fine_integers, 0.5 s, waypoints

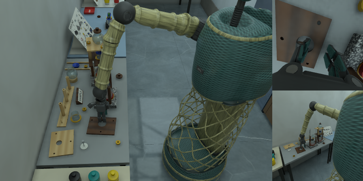R 750 -204 771, 0 0 -100, -45 -89 0, 55. Base. Camera 993 786 1972, -32 -65 -69, -91 42 2
74997,-20421,77051,-30556,7255,41,5490,0,0,0

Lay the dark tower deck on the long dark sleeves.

75057,-20422,76124,-30553,7263,18,5491,1,1,0
